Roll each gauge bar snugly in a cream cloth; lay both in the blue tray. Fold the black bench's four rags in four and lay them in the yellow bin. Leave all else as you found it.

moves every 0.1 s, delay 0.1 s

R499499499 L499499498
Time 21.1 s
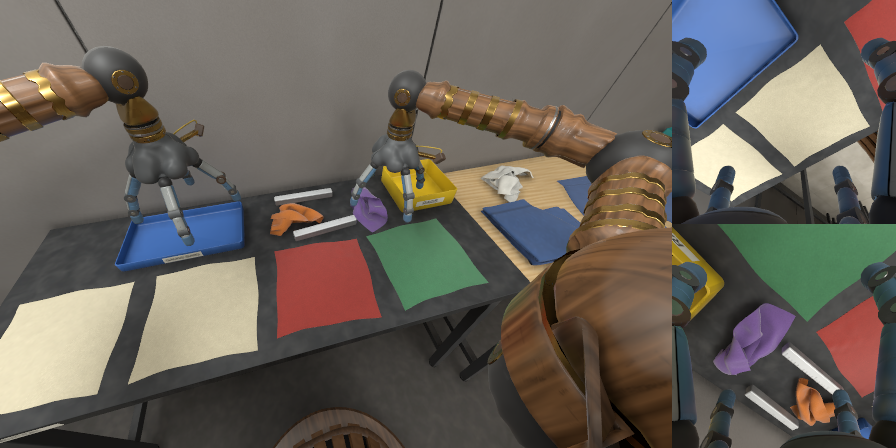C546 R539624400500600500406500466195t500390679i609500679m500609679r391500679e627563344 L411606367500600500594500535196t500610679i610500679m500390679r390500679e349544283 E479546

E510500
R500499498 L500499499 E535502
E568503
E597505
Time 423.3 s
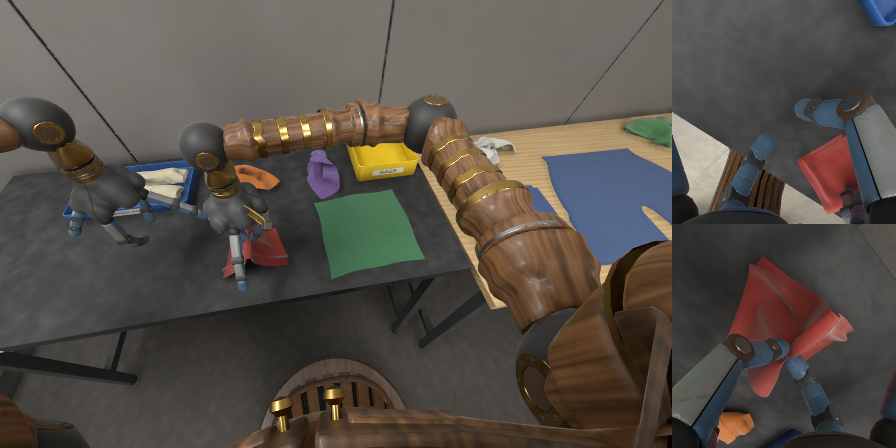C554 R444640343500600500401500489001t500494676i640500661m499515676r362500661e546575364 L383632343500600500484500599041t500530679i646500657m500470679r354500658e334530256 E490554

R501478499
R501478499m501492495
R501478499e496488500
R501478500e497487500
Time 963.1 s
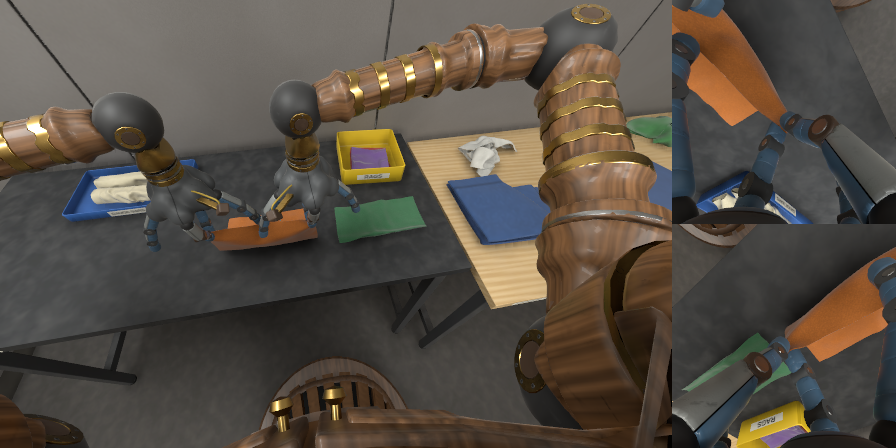C554 R485628343500600501469499595000t500495681i615500677m500513683r385500677e587543359 L426628334500600500532500405000t500507680i616500677m501493683r385500677e336556280 E490554

R504512483 L504512483
R503511484 L504511485
R503511485 L503511485
R504511487e498504501 L503510486
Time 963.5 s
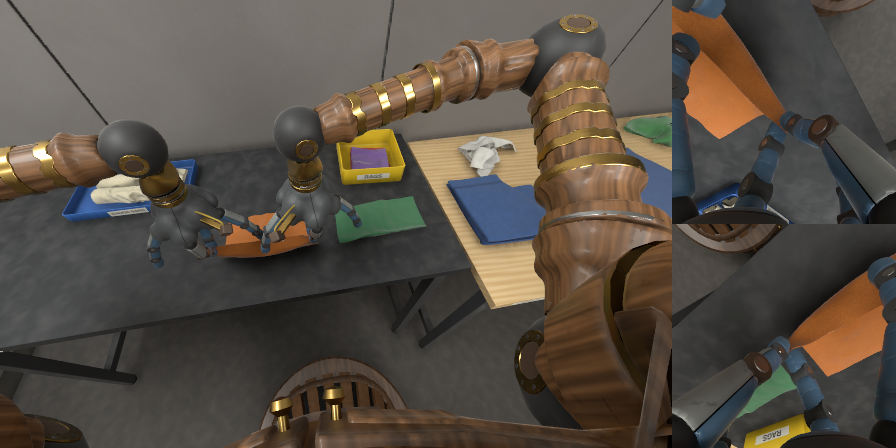C554 R486633336500600501469499595000t500495681i615500677m500513683r385500677e586545360 L427633328500600500532500405000t500507680i616500677m501493683r385500677e335558279 E490554

R504509488 L503509487
R503507488 L503508488
R503507489 L503506490
R502504494 L503503494
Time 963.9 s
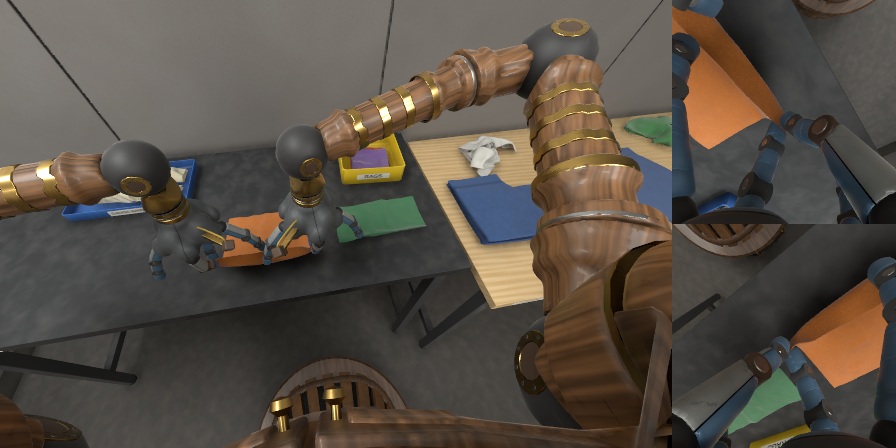C554 R487637331500600500469500595000t500495681i615500677m500513683r385500677e585546360 L427637323500600500532500405000t500507680i616500677m501493683r385500677e334561277 E490554

R501501498
hold
hold
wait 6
R501495504499500500500 L500496503499500500500
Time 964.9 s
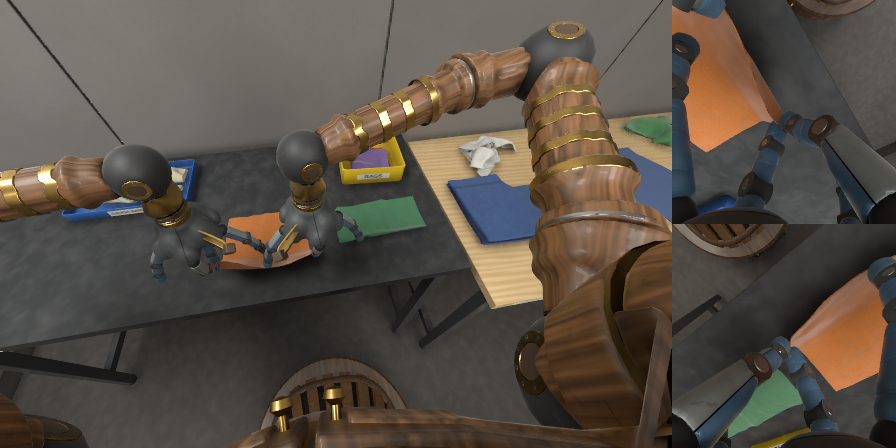C554 R487638331500600500469500595000t500495681i615500677m500513683r385500677e584547360 L428638322500600500532500405000t500507680i616500677m501493683r385500677e334561276 E490554

R500491508498500500500 L499492508498500500500
R500491511497500499500 L499490510497500500500
R499491512497500499500 L498489512497500500500
R499490513497500500500 L497489513497500500500
